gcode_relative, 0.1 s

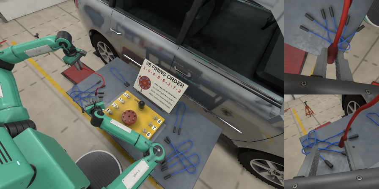R 451 231 238, 38 85 -37, 91 -41 -1, 46. L 518 398 369, 2 -3 -100, -97 -25 -1, 15. Base. Camera 305 -279 1023, 43 30 -85, 64 -76 6

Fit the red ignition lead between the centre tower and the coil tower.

T2 G91 G1 X-3.7 Y-1.7 Z-0.3 A0.0 B0.0 C0.0 S0.0
